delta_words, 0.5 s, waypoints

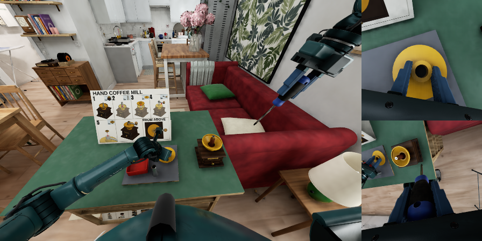R 327 170 335, -29 96 3, 96 29 5, 33. L -76 524 365, 26 84 47, 88 -1 -47, 32. Base. Head -6 40. Camera 1407, 0 64 77, 100 0 0

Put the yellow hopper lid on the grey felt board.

R right 0 close 33 L tipaway 0 open 20 B500500500 E499500
